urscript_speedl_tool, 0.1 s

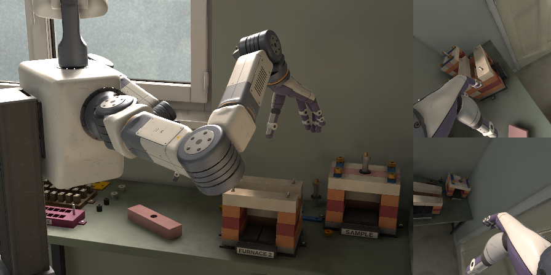R 194 405 1355, 0 100 0, 85 0 53, 96, tips 15 -12 123, 21 106 124, 4 106 125, -13 107 122, -28 104 102. L -35 696 1788, 0 100 0, -99 0 13, 96, tips 15 12 123, 23 -102 126, 6 -107 125, -10 -40 66, -21 -39 60. Base. Camera 896, 0 30 95, 100 0 0

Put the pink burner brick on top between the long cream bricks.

speedl(in_tool([0.000, 0.000, 0.000, 0.00, 0.00, 0.00]), a=5) # right
rq_move(0) # right
set_thumb([0.000, 0.000, 0.000]) # right
set_index([0.000, 0.000, 0.000]) # right
set_middle([0.000, 0.000, 0.000]) # right
set_ring([0.000, 0.000, 0.000]) # right
set_little([0.000, 0.000, 0.000]) # right
speedl(in_tool([-0.007, 0.106, 0.081, 0.03, -0.04, 0.72]), a=5) # left
rq_move(0) # left
set_thumb([0.000, 0.000, 0.000]) # left
set_index([0.000, 0.000, 0.000]) # left
set_middle([0.000, 0.000, 0.000]) # left
set_ring([0.000, 0.000, 0.000]) # left
set_little([0.000, 0.000, 0.000]) # left
set_base([0.000, 0.000, 0.00])
